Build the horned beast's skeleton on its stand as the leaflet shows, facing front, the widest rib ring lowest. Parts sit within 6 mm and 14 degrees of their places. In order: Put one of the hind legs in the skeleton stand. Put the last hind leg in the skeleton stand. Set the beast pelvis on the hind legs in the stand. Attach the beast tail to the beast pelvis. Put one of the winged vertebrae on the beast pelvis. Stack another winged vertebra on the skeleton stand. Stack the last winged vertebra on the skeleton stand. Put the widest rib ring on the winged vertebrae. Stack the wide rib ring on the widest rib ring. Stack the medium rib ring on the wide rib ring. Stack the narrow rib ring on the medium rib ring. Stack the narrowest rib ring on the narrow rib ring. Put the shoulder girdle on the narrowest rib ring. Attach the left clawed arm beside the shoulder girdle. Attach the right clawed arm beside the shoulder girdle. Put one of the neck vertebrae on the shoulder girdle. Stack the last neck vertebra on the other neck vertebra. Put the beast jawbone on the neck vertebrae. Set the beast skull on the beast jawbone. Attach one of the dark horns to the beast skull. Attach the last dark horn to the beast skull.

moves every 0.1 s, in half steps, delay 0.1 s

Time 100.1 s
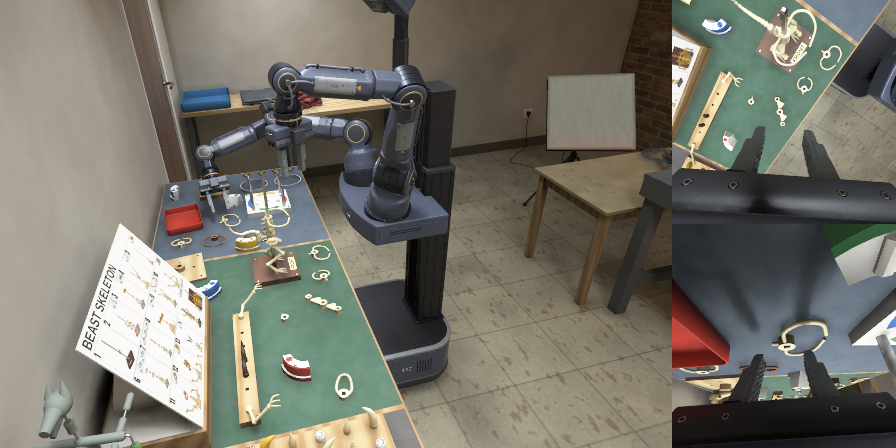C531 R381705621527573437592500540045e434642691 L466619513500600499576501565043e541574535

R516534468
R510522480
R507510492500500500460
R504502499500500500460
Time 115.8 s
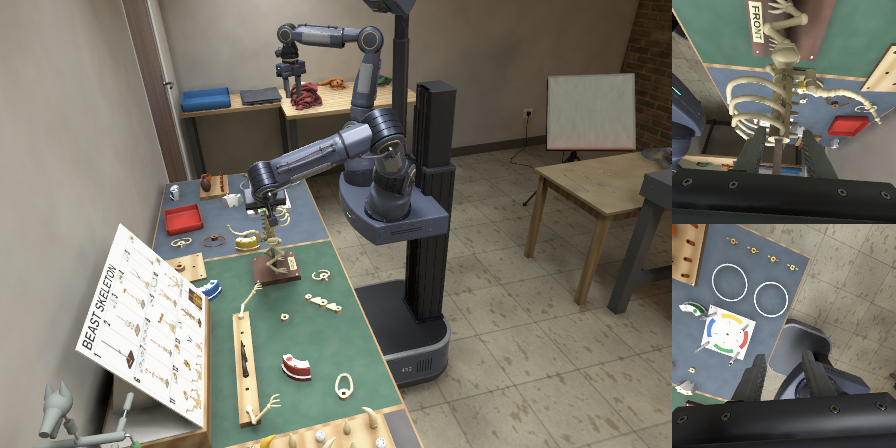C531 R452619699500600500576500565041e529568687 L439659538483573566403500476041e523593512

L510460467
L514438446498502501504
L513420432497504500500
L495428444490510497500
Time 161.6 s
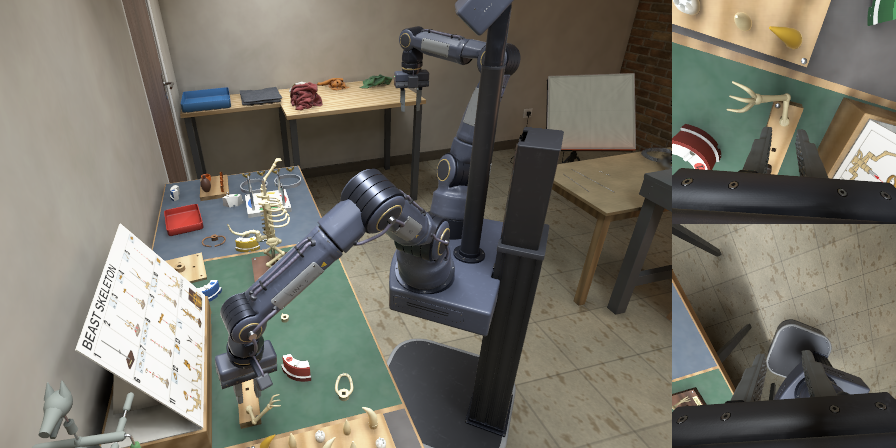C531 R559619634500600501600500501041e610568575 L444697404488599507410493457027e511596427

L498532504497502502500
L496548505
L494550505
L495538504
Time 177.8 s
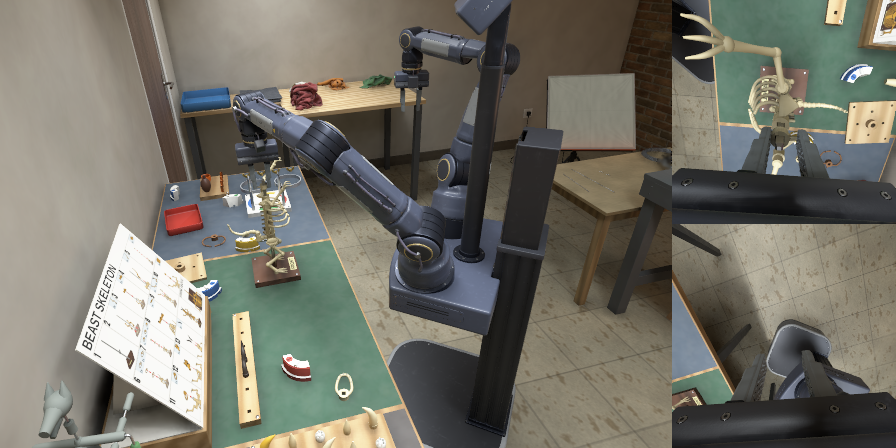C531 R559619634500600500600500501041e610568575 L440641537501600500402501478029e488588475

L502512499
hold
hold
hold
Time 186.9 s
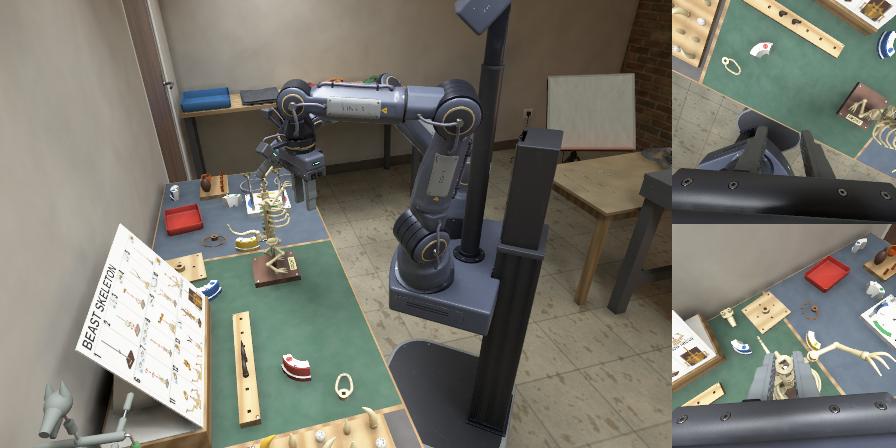C531 R440630537436574519528499596019e532589582 L476619468500600500440500580038e554568465

R501512502
hold
hold
R501498502498500501500
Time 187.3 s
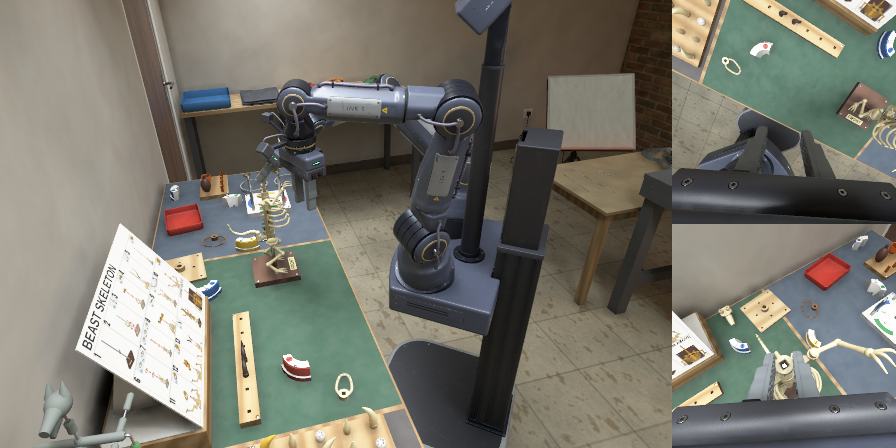C531 R440633538436574519528499596019e532590583 L477619468500600500440500580038e554568465

hold
R501502502
R501516502
R501530502
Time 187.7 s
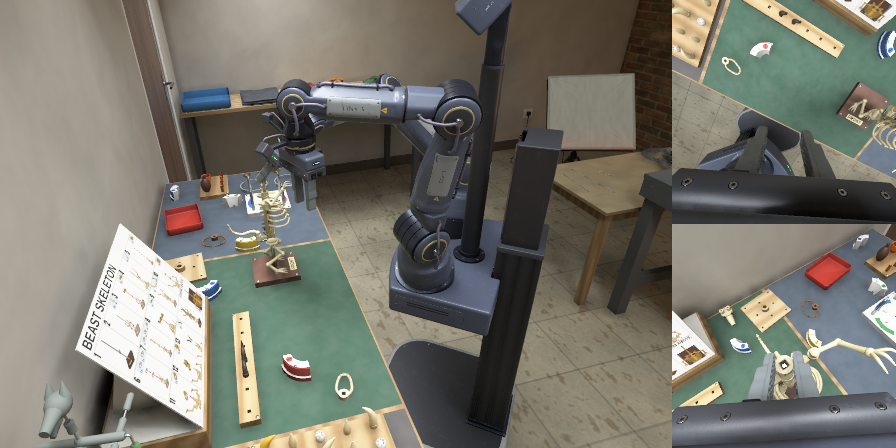C531 R440633538436574519528500596019e532590583 L476619468500600500440500580038e554568465

R501536502
R501534502
R501520502
R501508502
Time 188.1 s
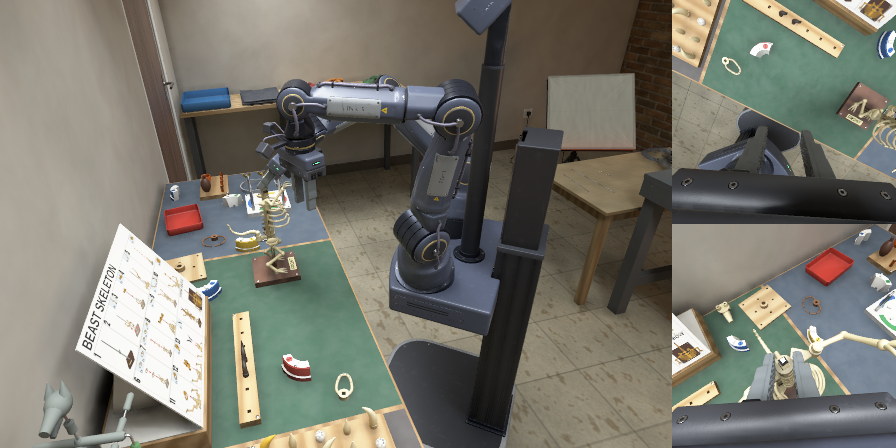C531 R440640538436574519528500596019e531591584 L476619468500600500440500580038e554568465

hold
hold
R501500502500500500510
R501500502500500500509
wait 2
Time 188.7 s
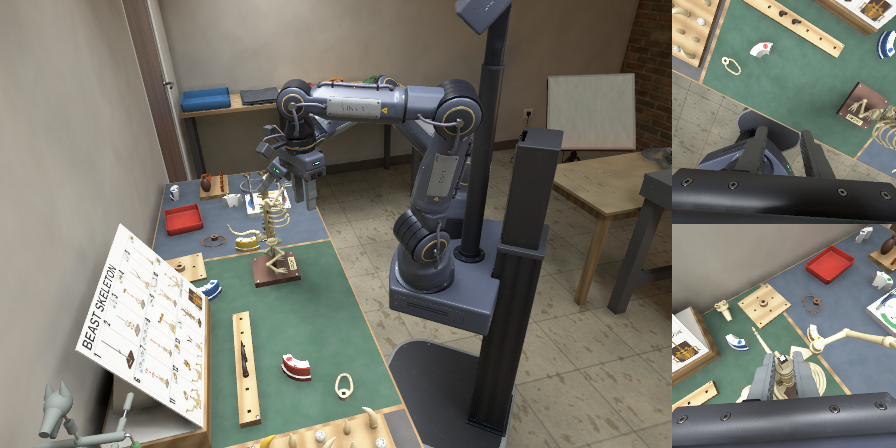C531 R440641538436574519528500596019e531591584 L476619468500600500440500580038e554568465

hold
hold
R504494499 L506504498500502500497
R512486496 L511532479500508500500
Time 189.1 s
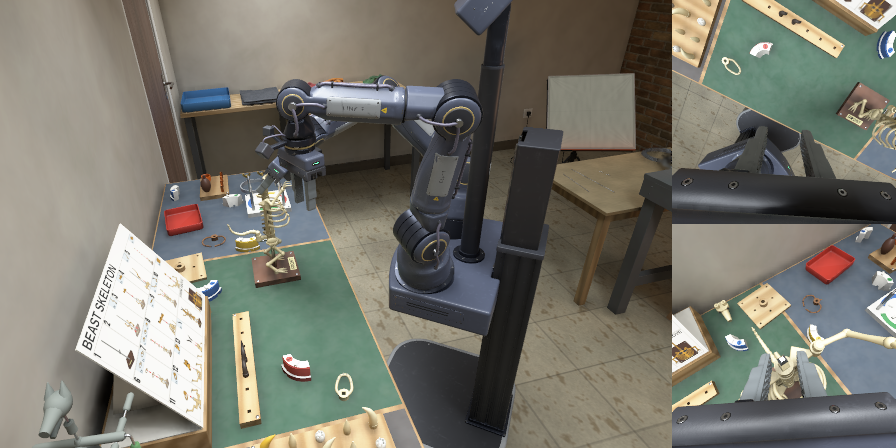C531 R440642538436574519528500596028e530591584 L476619468500600500440500580038e554568465

R523478497 L517562457500516500500
R548470514499500496500 L522584443500522500500
R568468533497502492500e543472543 L524594436500524500500
R583472555496502488500e557470562 L525596433498524501500
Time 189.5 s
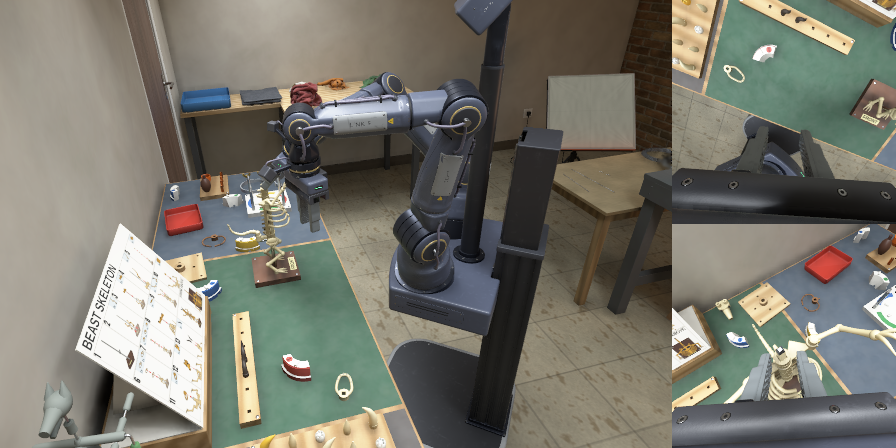C531 R445637538437575519528500596028e534588585 L479632460501600501450500586035e557568466

R591480569496500485500e572468568 L525596433498526501500
R596484576495500484500e584468567 L525598433498526501500
R599486580495500484500e591472564 L525600431498526501500
R598486582495500481500 L525600431500526500500
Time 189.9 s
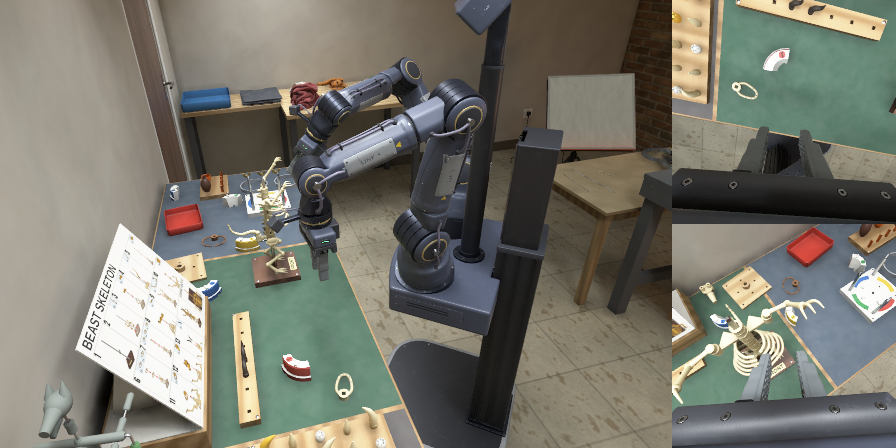C531 R463633552444581517529500596028e549581599 L484654445501600501467500594035e554567465

R595486581495500481500 L525600433500526500500
R594488580495500484500 L523598432498524501500
R595488578495500484500 L522596433498524501500
R596486580495500481500 L522600433498524501500
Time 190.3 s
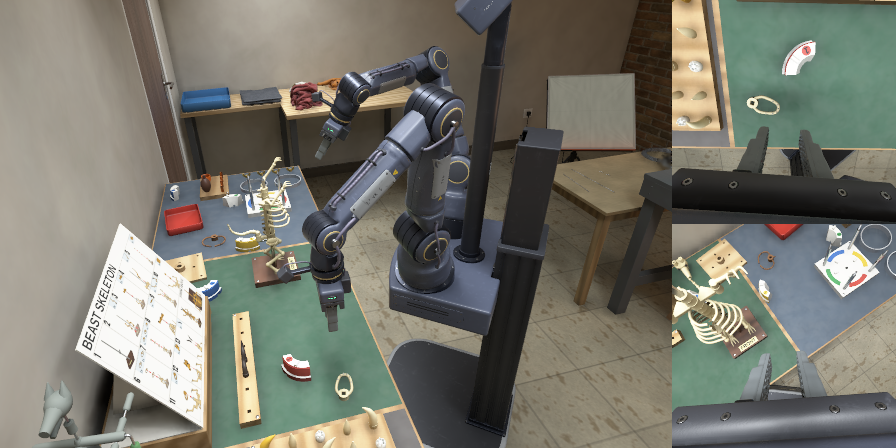C531 R484630569455588513529500596028e573575609 L489676430501600501486499599035e541568460

R596486580495500481500 L521598439498522501500
R595486578495500481500 L515582453498516501500
R596486580497500482500 L508564471498510501500
R596486583495500484500 L505536486
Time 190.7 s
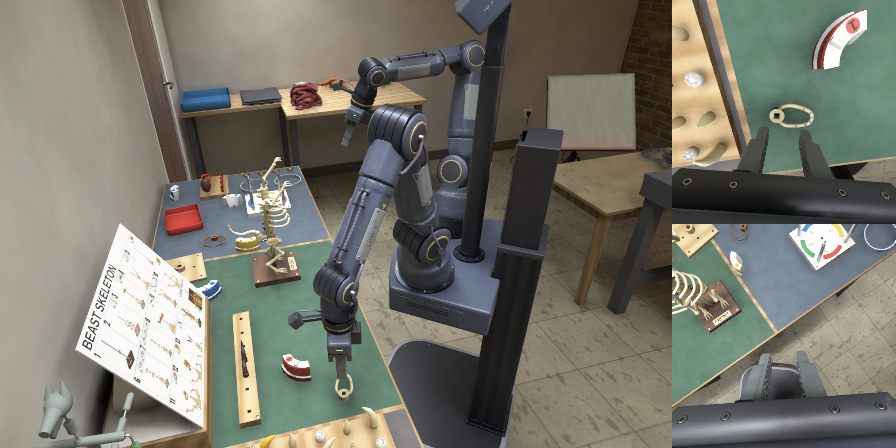C531 R504627587467594510529500596028e599571601 L493697418501600501502499600035e523574451

R595486581494500482500 L503510498500502500500
R596486583494500482500
R597486584497500482500
R598486582497500482500
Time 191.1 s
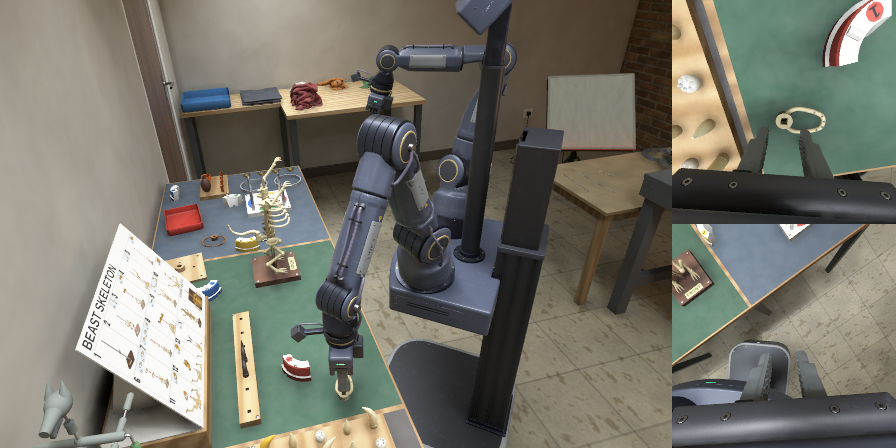C531 R524624604478597506529500596028e614569584 L494702416501600501504499600035e519577448

R595486581494500482500
R595486581494500482500
R594486580497500482500
R586486573498500484500
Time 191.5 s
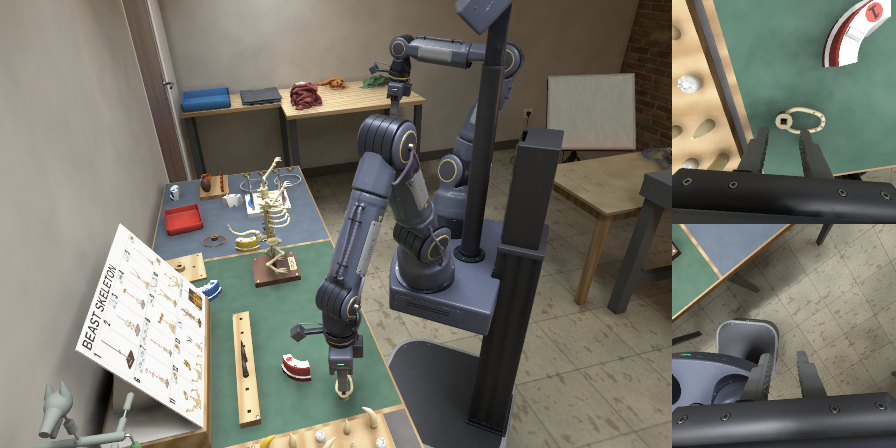C531 R545621621491600502528501596028e616570578 L494702416501600501504499600035e519577448

R570488562497500487500
R542494538
R515498513
hold
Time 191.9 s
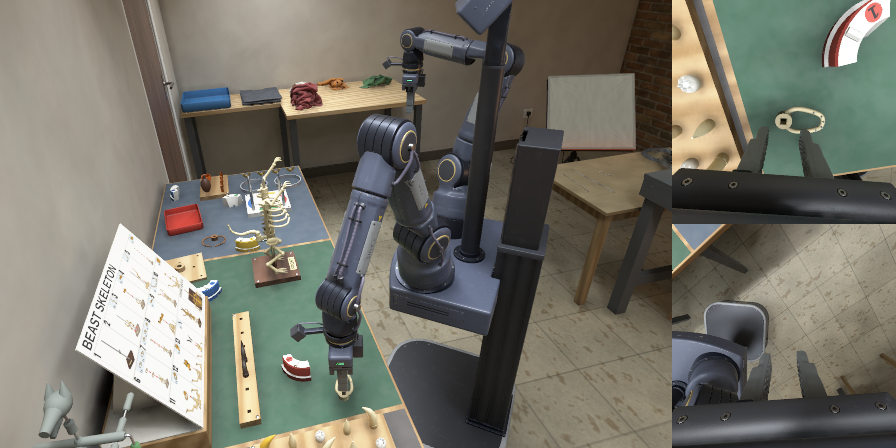C531 R559619633499600500529500596028e615569579 L494701416501600501504499600035e519577448

hold
hold
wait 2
R501502502
hold
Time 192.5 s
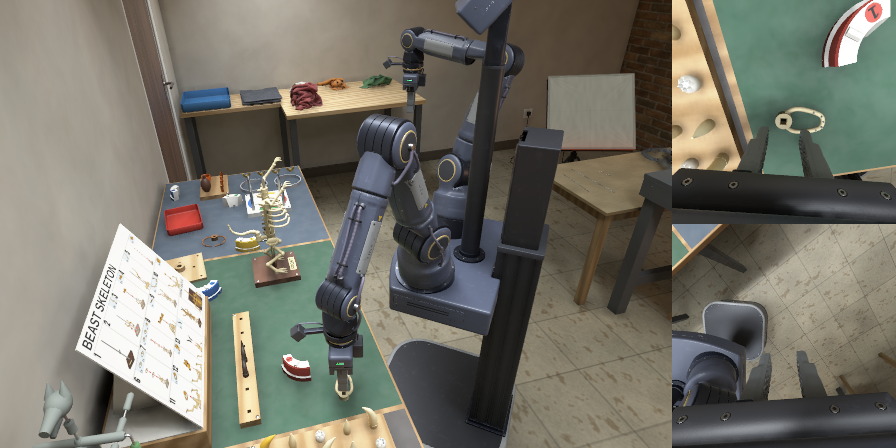C531 R559619634499600501529500596028e615569579 L494701416501600501504499600035e519577448

R500500500
hold
hold
R501500502 L500522500498500501500
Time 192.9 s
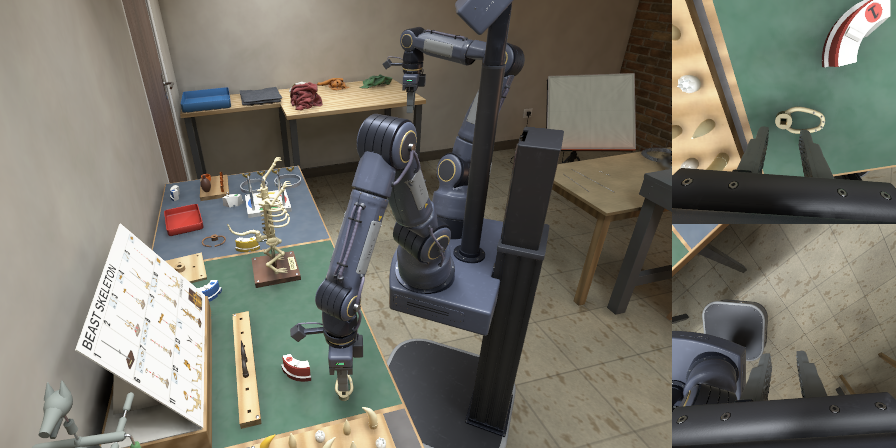C531 R559619634499600501529500596028e615569579 L494701416501600501504499600035e519577448

L500546500
L500554500
L500548500
L500530500
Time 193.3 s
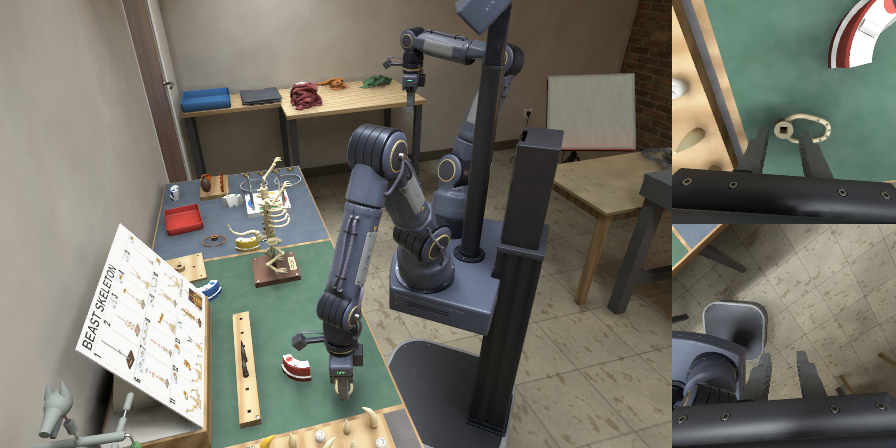C531 R559619634499600501529500596028e615569579 L494710416500600500504500600035e514581444

L500512500500500503466
L500502500
L503500500500500500500
hold
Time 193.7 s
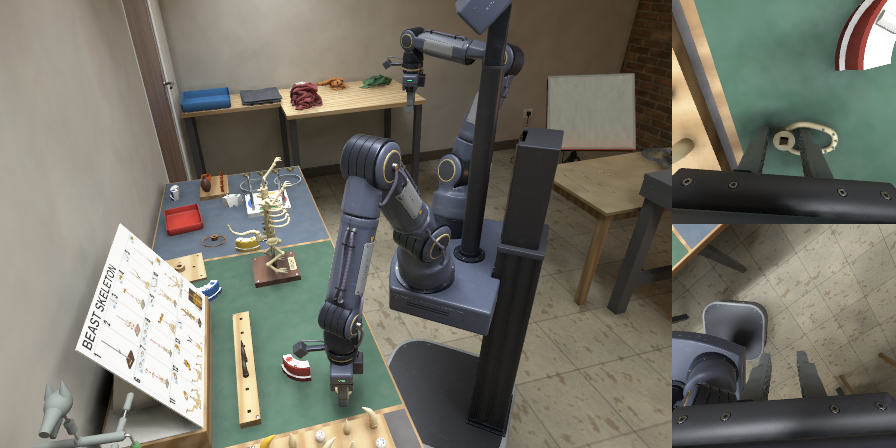C531 R559619634499600501529500596028e615569579 L493714416499600500504500600035e512583442

hold
hold
L500492500
L500462500
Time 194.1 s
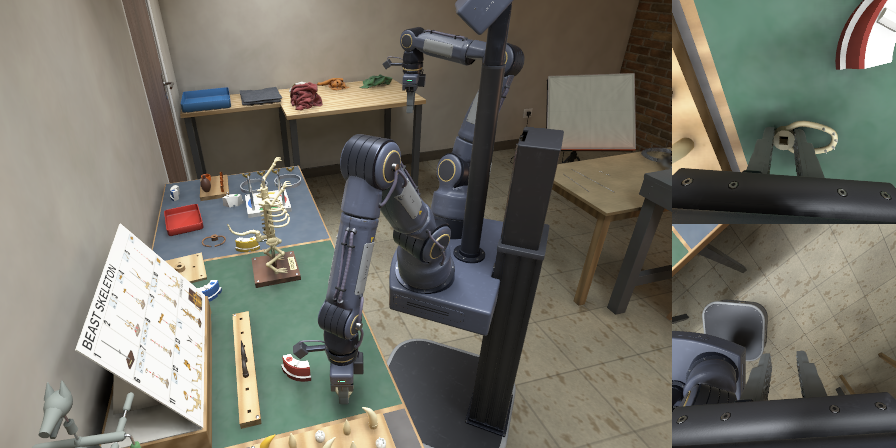C531 R559619634499600501529500596028e615569579 L493714416500600500504500600022e511583442

L500426503
L499396508500502500500
L495380514500504500500
L489380529500508500500
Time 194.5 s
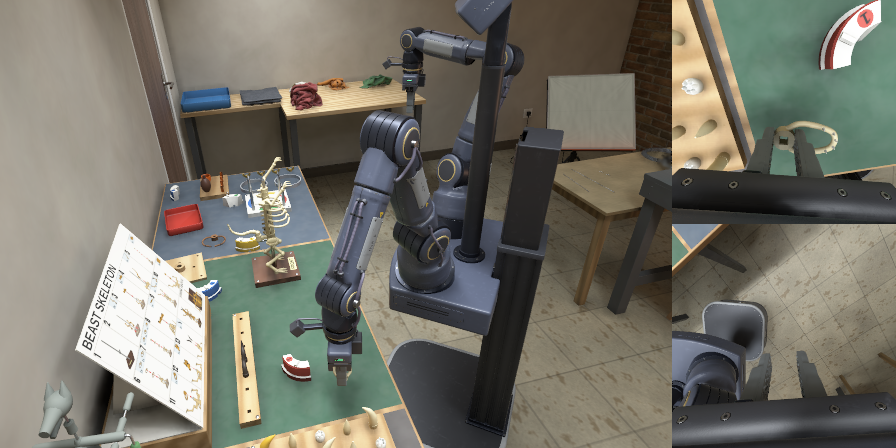C531 R559619634499600501529500596028e615569579 L493696417499600500505500600022e521575450

L481386545502514499500
L473402563502520499500
L464412581502526499500
L461416590500528500500e553496520
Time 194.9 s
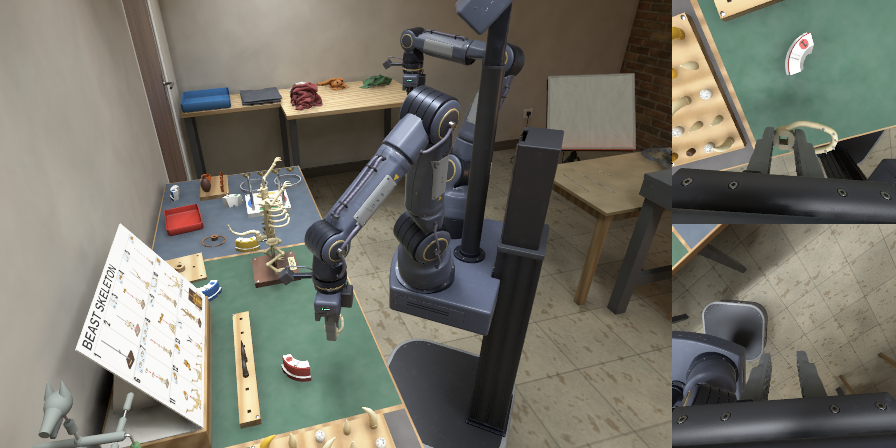C531 R559619634499600501529500596028e615569579 L488673428500600500517500598022e541568460

Re492498496 L462420592500528500500
L462420592502530499500
L459418592503530500500
L461422590503528500500
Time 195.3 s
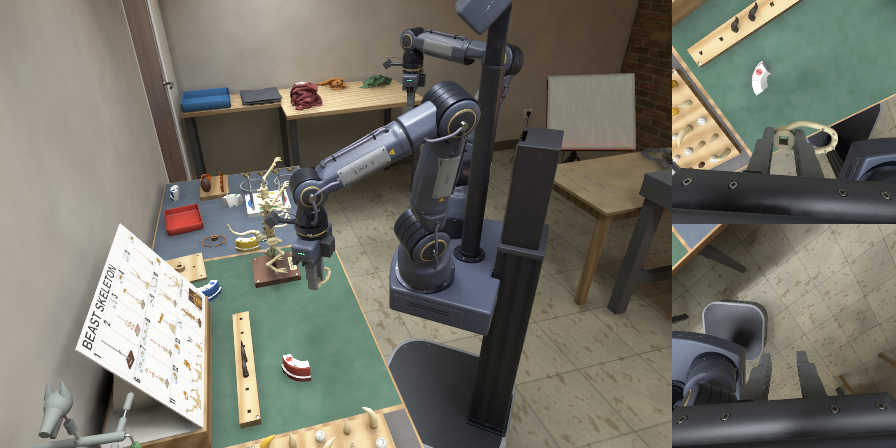C531 R559619634499600501529500596028e614569578 L480655448500600499538501592022e551568462

L459422592502530499500
L459424592502530499500
L460426593503530500500
L458430597503530500500
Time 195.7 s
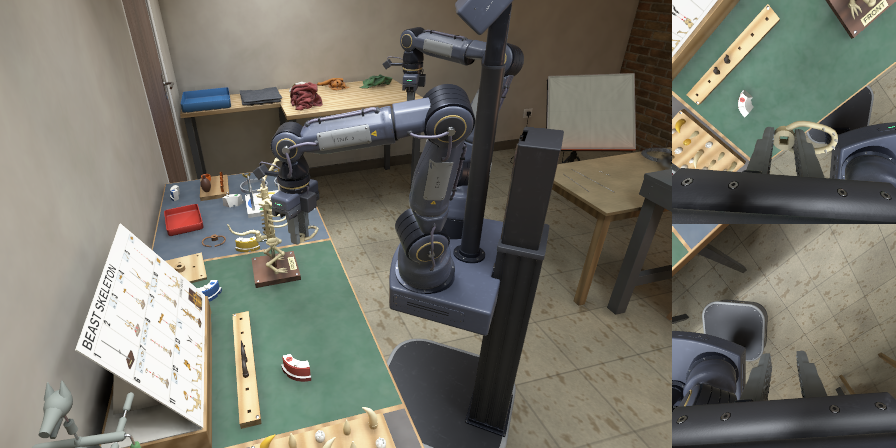C531 R559619634499600501529500596028e614569578 L471637468500600500558500582022e549569459

L457438598500530500500
L455454605500532500500
L452470612500534500500
L452484612502534499500
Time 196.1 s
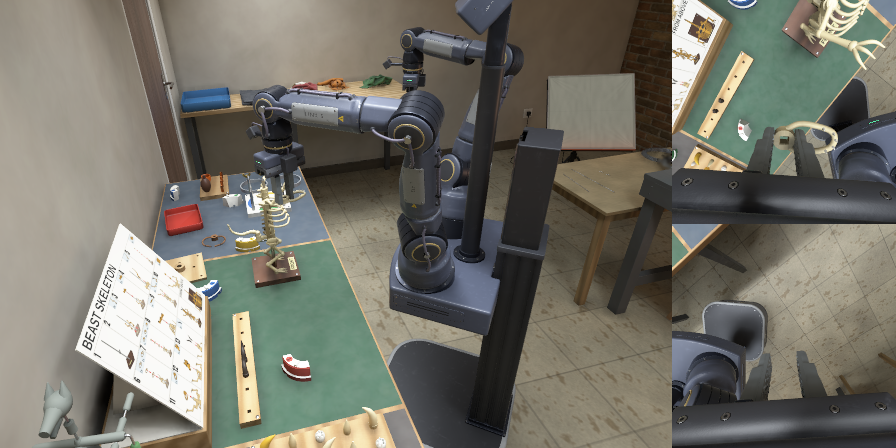C531 R559619634499600501529500596028e614569578 L461625491500600500576500565022e534570456

L451490613503534500500
L453494614501534502500
L453496616501534502500
L453502614501534502500
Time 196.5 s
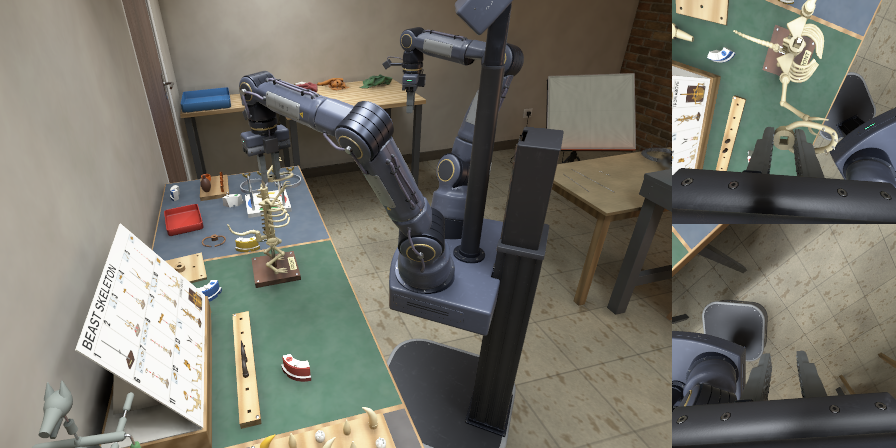C531 R559619634499600501529500596028e614569578 L450623516501600500590499543022e510576462

L457512606501532502500
L470530576500522500500
L484542542500512500500e467524526
L494530515501506502500e484514502
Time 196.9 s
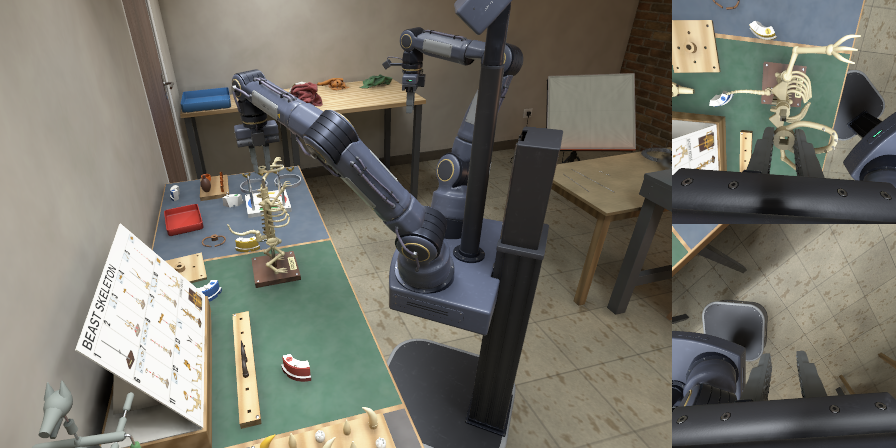C531 R559619634499600500529500596028e614569578 L442628536501600500597499524022e493584478

hold
hold
hold
L502504499
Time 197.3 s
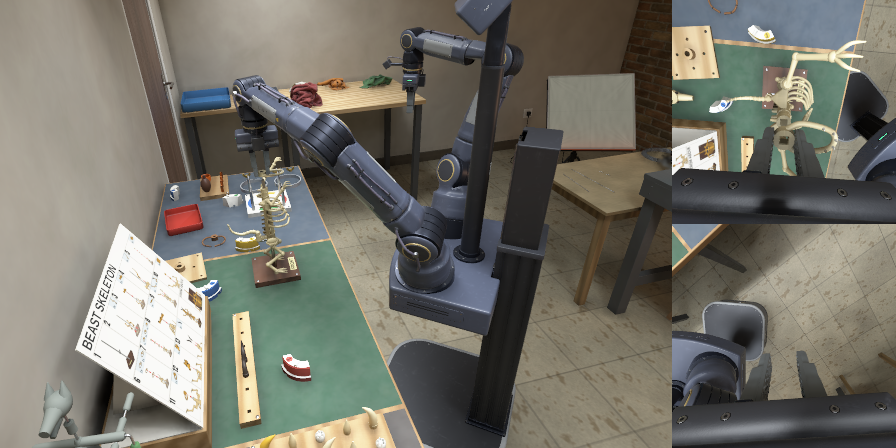C531 R559619634499600500529500596028e614569578 L441630537500600500597500523022e491585478

L502508499
L503516498
L503522498
L502532499
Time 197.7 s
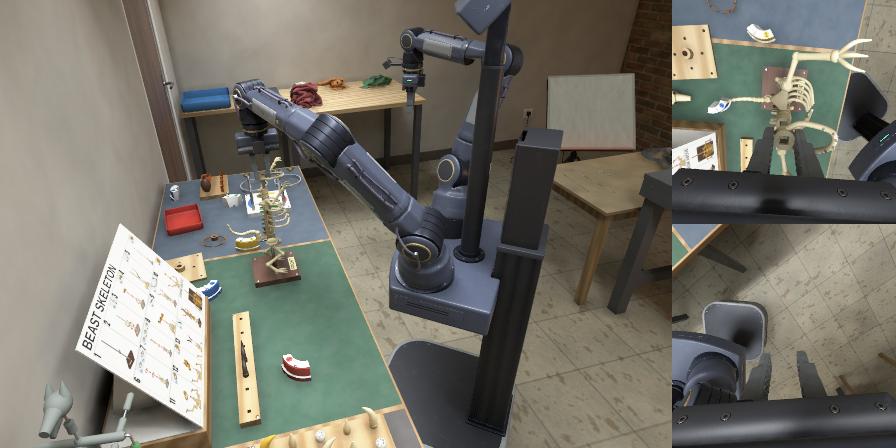C531 R559619634499600500529500596028e614569578 L441633537500600500597500523022e491585477

L502538499
L502528499
L502510499
hold
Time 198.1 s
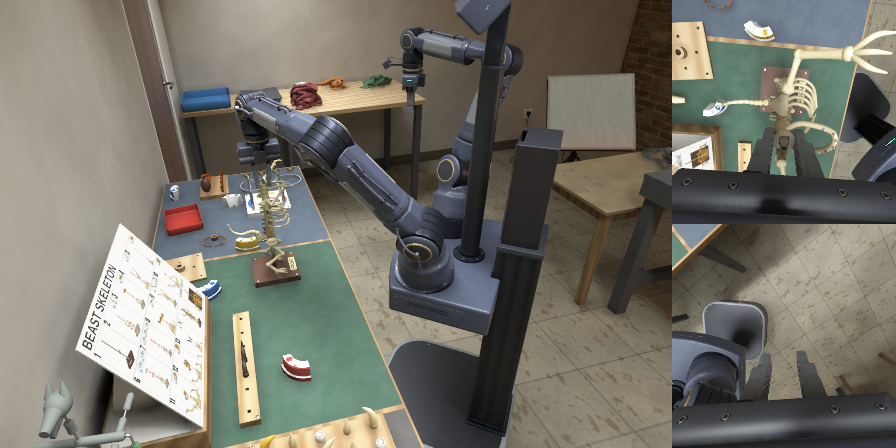C531 R559619634499600500529500596028e614569578 L441640537500600500597500523022e490586476

hold
L502498499500502500510
L502498499500502500509
hold
hold
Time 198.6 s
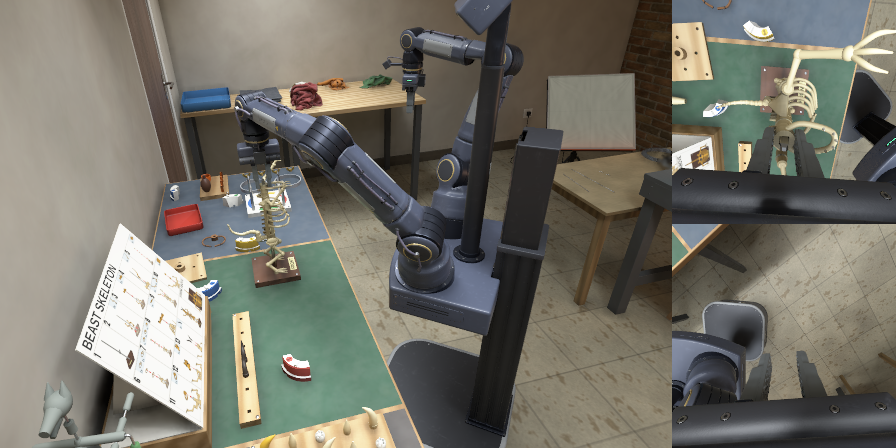C531 R559619634499600500529500596028e614569578 L441640537501600500598499522025e490586476

L502496499
L502486499
L500470497
L496444488498504501500
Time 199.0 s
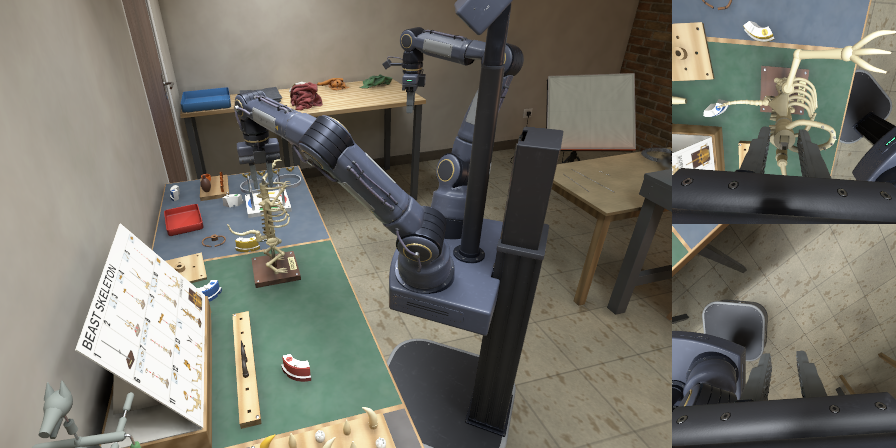C531 R559619634499600500529500596028e614569578 L441639537501600500598499522031e490586476

L488428474494512499531
L467452450486530498500
L445498434479544499500
L429540436476550501500
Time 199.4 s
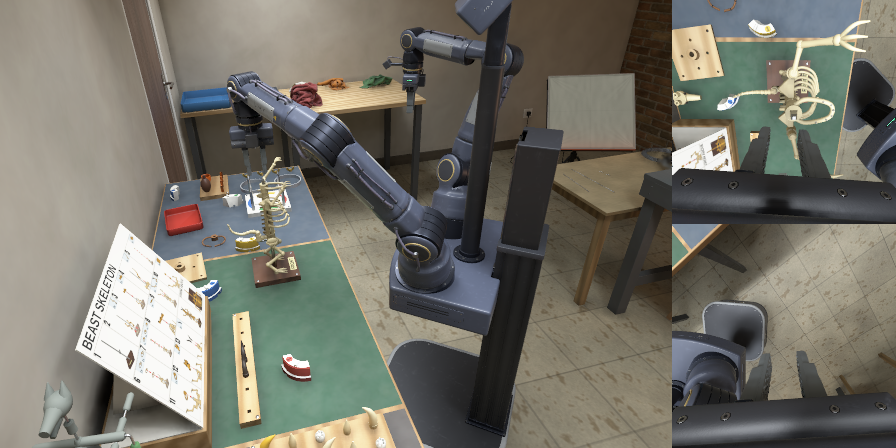C531 R559619634499600500529500596028e614569578 L437627532500600495599500511031e490586479

L423566448477552503500
L418580459476552505500
L418586465476552508500
L417588468477550510500e466540501
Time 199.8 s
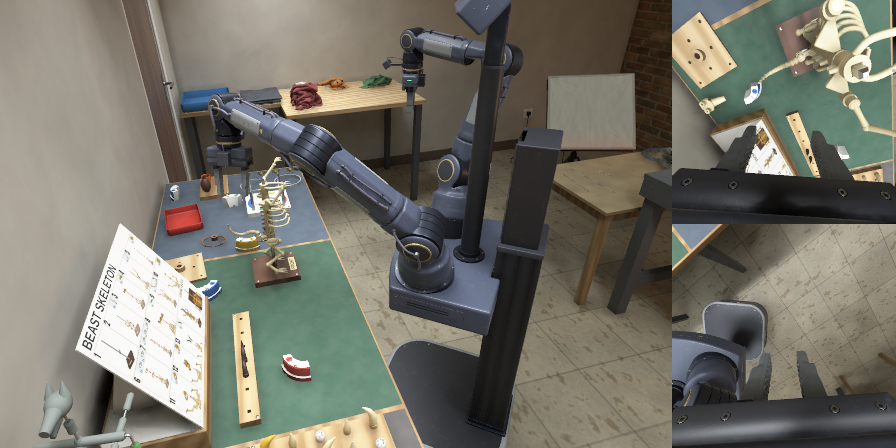C531 R559619634499600500529500596028e614569578 L420640520494597478596500472062e482593482

L417586473480550513500e468542497
L415590474481550515500
L416588476482548516500
L416590479483550518500
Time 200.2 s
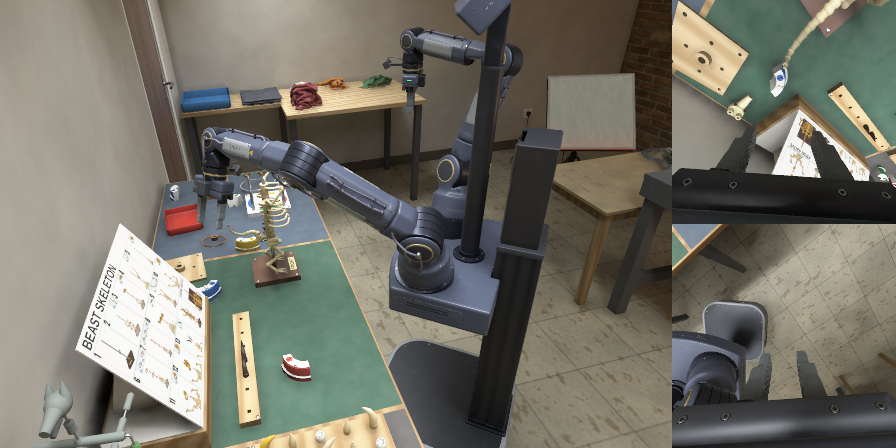C531 R559619634499600500529500596028e614569578 L402659514476592469579500439062e476602481

L416588479486550518500
L417588480489550521500
L417588483490550523500
L418588485491548522500e473560475
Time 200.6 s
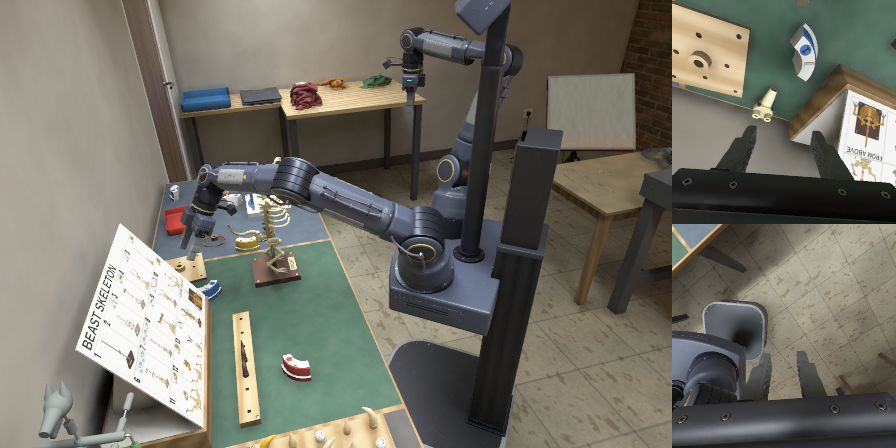C531 R559619634499600500529500596028e614569578 L383679509453584471551500414062e471610479

L422582487495542519500
L436566489498530514500
L454550492500520510500
L478526497
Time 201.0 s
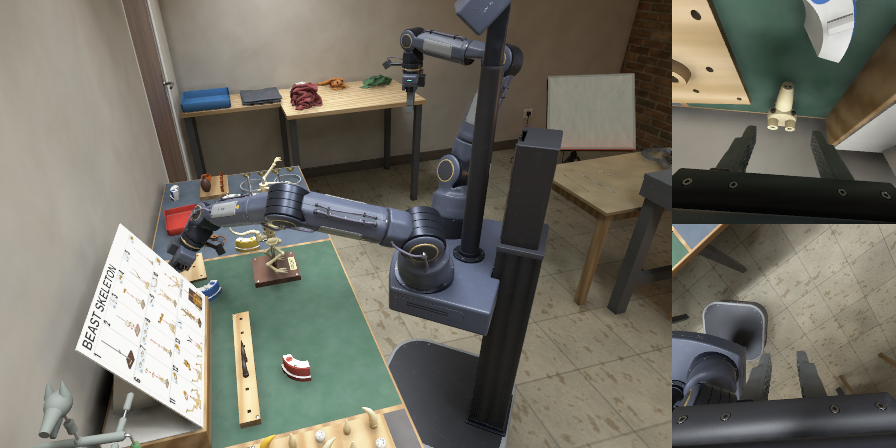C531 R559619634499600501529500596028e614569578 L366697506436575484523499403062e465624475

hold
hold
hold
L484516495500500503500
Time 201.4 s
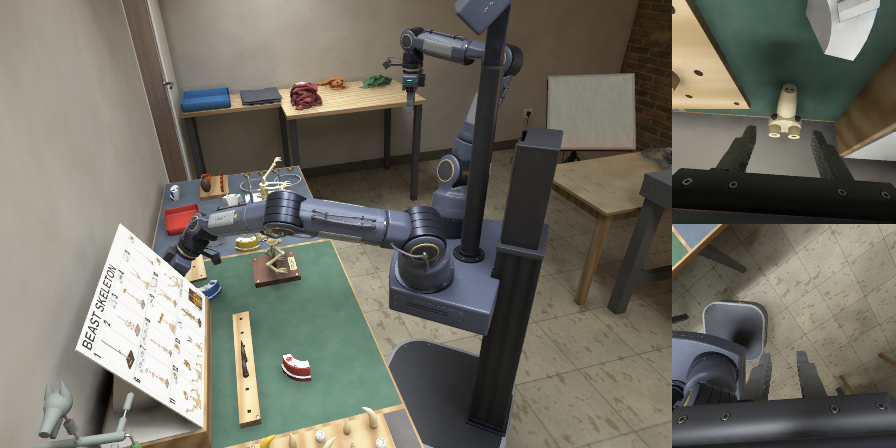C531 R559619634499600501529500596028e614569578 L363700506434574487520500402062e464627475

L468532491
L466538491
L470532493
L482520496
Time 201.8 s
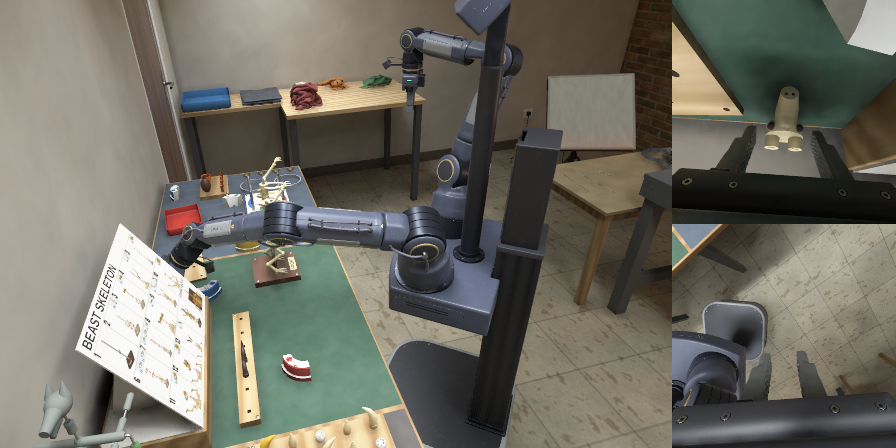C531 R559619634499600501529500596028e614569578 L356707504433573487520500402062e462635478

L492508499501500502460
L499498498501500502460
L502498499500500500460
hold
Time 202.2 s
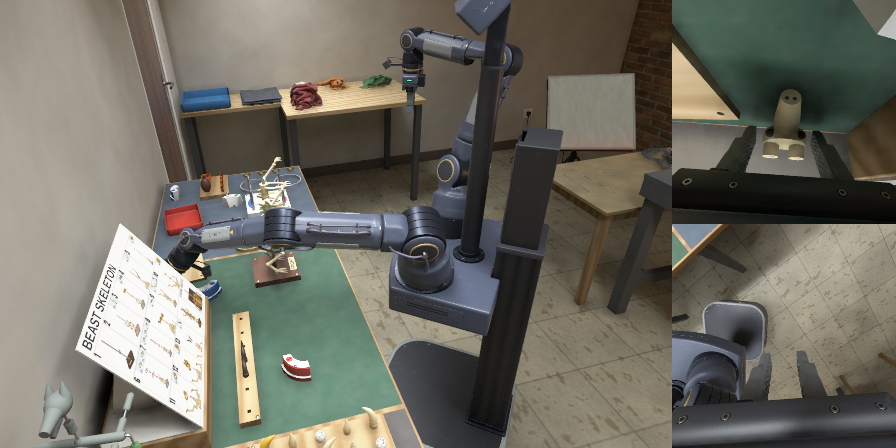C531 R559619634499600501529500596028e614569578 L354709503433573487520500402058e461640480

L503498500500500500460
L503498500500500500490
L503492500500500500490
L508466504500500500490
L518432507
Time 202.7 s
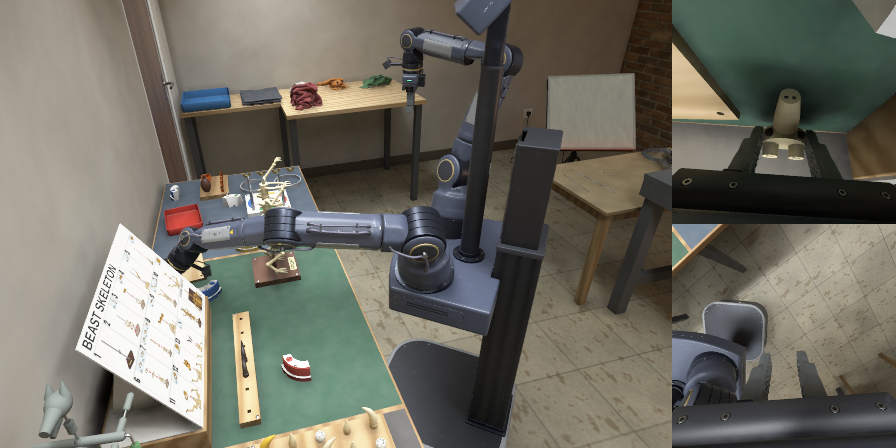C531 R559619634499600501529500596028e614569578 L354709504433573487520500402047e461640480

L538408514
L559400521e527406472
L568398526e533406474
L572398528500498500500e537412482
